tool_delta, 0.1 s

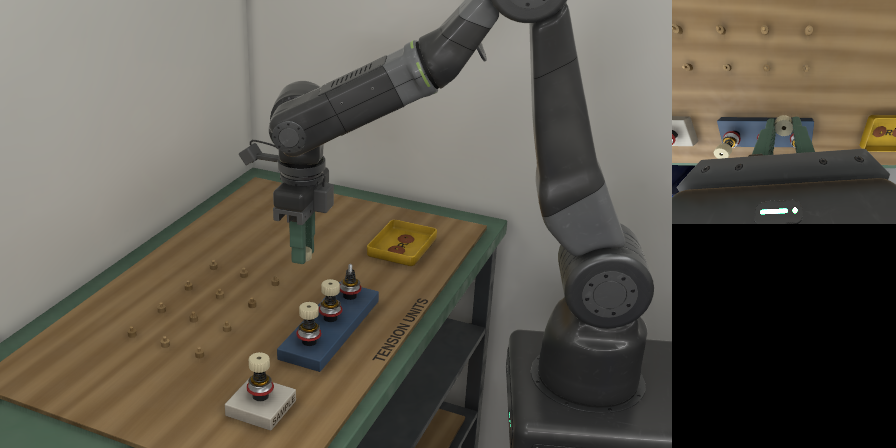R -49 669 1219, 0 100 0, 34 0 94, 24. Camera 780, 0 46 89, 100 0 0

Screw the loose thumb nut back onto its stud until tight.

R459514500500500501489
